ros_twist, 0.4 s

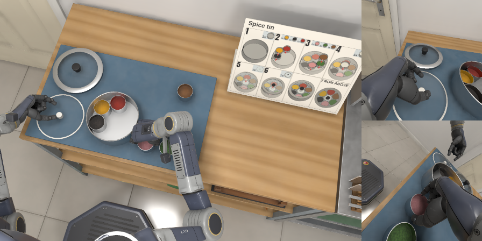R 439 -138 55, 0 0 -100, -14 99 0, 35, tips 15 12 124, 15 80 125, 6 44 73, -10 40 65, -21 39 58. L 474 206 83, 23 -65 -72, -94 -34 0, 22, tips 15 -21 125, 15 -73 126, 6 -43 75, -9 -40 66, -22 -39 60. Base. Camera 164 -326 1212, 31 7 -95, 23 -97 0

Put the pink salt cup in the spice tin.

right_twist: {linear: {x: 0.000, y: 0.000, z: 0.060}, angular: {x: 0.00, y: 0.00, z: 0.00}}
right_gripper: {position: 0.020}
right_thumb: {thumb_x: 0.002, thumb_y: 0.012, thumb_z: -0.001}
right_index: {index_x: 0.001, index_y: -0.011, index_z: -0.001}
right_middle: {middle_x: 0.000, middle_y: 0.000, middle_z: -0.007}
right_ring: {ring_x: 0.000, ring_y: 0.000, ring_z: -0.007}
right_little: {little_x: 0.002, little_y: 0.001, little_z: -0.006}
left_twist: {linear: {x: 0.000, y: 0.000, z: 0.000}, angular: {x: 0.00, y: 0.00, z: 0.00}}
left_gripper: {position: 0.021}
left_thumb: {thumb_x: 0.000, thumb_y: 0.000, thumb_z: 0.000}
left_index: {index_x: 0.000, index_y: 0.000, index_z: 0.000}
left_middle: {middle_x: 0.000, middle_y: 0.000, middle_z: 0.000}
left_ring: {ring_x: 0.000, ring_y: 0.000, ring_z: 0.000}
left_little: {little_x: 0.000, little_y: 0.000, little_z: 0.000}
cmd_vel: {linear: {x: 0.000, y: 0.000}, angular: {z: 0.000}}
